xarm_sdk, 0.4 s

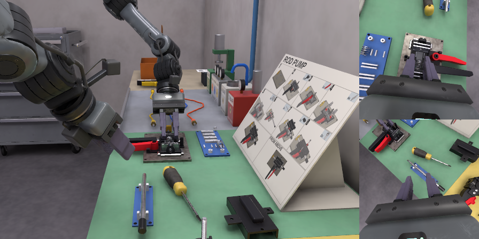R 264 -253 144, 42 49 -77, 76 -65 0, 36. L 380 76 47, 0 -64 -77, -100 0 0, 25. Base. Camera 328 -848 388, 8 95 -31, 100 -9 0
right.set_servo_cartesian([264.2, -253.3, 144.2, -179.9, -40.0, 49.7])
right.set_gripper_position(323)
left.set_servo_cartesian([379.9, 76.2, 47.2, 179.9, -39.8, -90.1])
left.set_gripper_position(223)
base.move(0.0, 0.0, 0.0)

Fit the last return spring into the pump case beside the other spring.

right.set_servo_cartesian([264.8, -252.7, 144.3, -180.0, -40.1, 49.7])
left.set_servo_cartesian([435.1, 81.4, 64.4, 180.0, -39.8, -90.2])
base.move(0.0, 0.1, 0.0)
